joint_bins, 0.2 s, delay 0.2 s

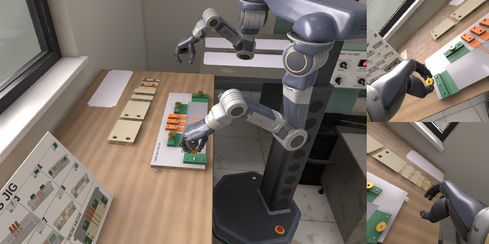R joints 105 42 -82 136 35 -95 28, 342 -341 995, -1 0 -100, 94 -34 -1, 37, tips 15 21 125, 24 73 126, 6 72 125, -10 41 66, -21 39 59. L joints -57 -1 65 123 15 -87 -19, 404 201 910, 0 0 -100, -97 25 0, 17, tips 15 -31 124, 24 -62 125, 6 -64 126, -11 -42 56, -22 -41 51. Torso joints 619. Base. Camera 573 921 1578, -14 -79 -60, -99 17 1

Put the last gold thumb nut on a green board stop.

128 128 128 128 128 128 128 98 128 128 128 128 128 128 128 128 128 128 128 128 128 128 128 127 120 122 128 130 134 136 5 128 128 128 128 128 128 128 127 128 128 128 128 128 128 128 128 128 128 128
